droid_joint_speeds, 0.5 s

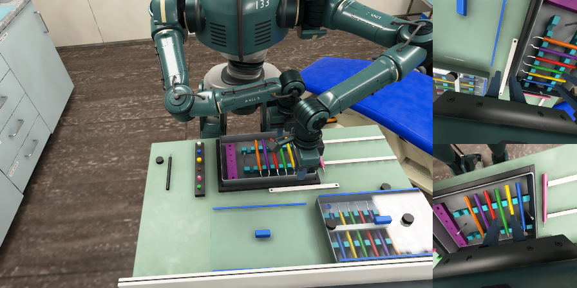R joints 64 -9 -85 92 64 -99 92, 300 137 928, 0 0 -100, -10 99 0, 24. L joints 95 39 -108 103 -89 74 -20, 448 161 955, 0 -1 -100, -99 -11 1, 19. Torso joints 455. Base. Camera 995 27 1647, -68 -11 -72, -7 99 -8

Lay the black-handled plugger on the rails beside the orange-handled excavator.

[0.12, 0.73, 0.01, 0.61, 0.17, 0.06, -0.09, 0.78, -0.16, -0.06, -0.08, -0.01, -0.16, -0.14, 0.11, 0.83, 0.003, 0.000, 0.000, 0.000]
